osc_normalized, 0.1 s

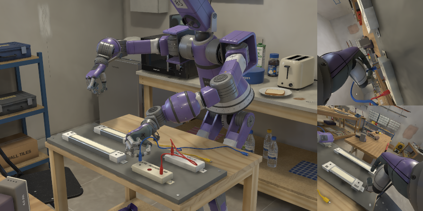R 582 -174 186, 5 24 -97, 97 20 10, 12, tips 17 28 106, 17 66 108, 7 43 74, -10 40 66. L 733 272 78, 47 83 -32, -87 49 0, 1, tips 17 -34 107, 19 -55 108, 7 -45 63, -10 -43 55. Base. Camera 1578 1277 689, -65 -70 -31, -73 69 -1

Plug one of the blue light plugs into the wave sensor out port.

[0.000, 0.000, 0.000, 0.000, 0.000, 0.000, 0.74, 0.000, 0.000, 0.000, 0.000, 0.000, 0.000, 0.000, 0.000, 0.000, 0.000, 0.000, 0.000, -0.007, -0.010, -0.021, 0.000, 0.000, 0.000, 1.00, 0.000, 0.000, 0.000, 0.000, 0.000, 0.000, 0.000, 0.000, 0.000, 0.000, 0.000, 0.000, 0.000, 0.000, 0.000]
